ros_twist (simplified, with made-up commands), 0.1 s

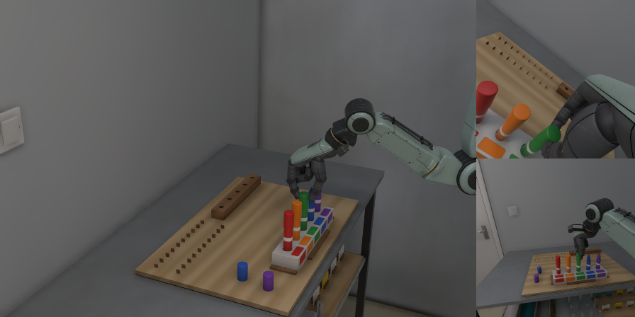R 452 262 156, 0 0 -100, 98 20 0, 8, tips 20 38 148, 21 76 150, 8 54 76, -14 52 67. Base. Camera -293 1582 899, 54 -74 -39, -81 -59 0

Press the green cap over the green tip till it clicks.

twist: {linear: {x: 0.001, y: 0.001, z: -0.026}, angular: {x: 0.00, y: 0.00, z: 0.00}}
gripper: {position: 0.000}
thumb: {thumb_x: 0.000, thumb_y: 0.011, thumb_z: 0.000}
index: {index_x: 0.005, index_y: -0.009, index_z: 0.000}
middle: {middle_x: 0.000, middle_y: 0.000, middle_z: 0.000}
ring: {ring_x: 0.000, ring_y: 0.000, ring_z: 0.000}
cmd_vel: {linear: {x: 0.000, y: 0.000}, angular: {z: 0.00}}
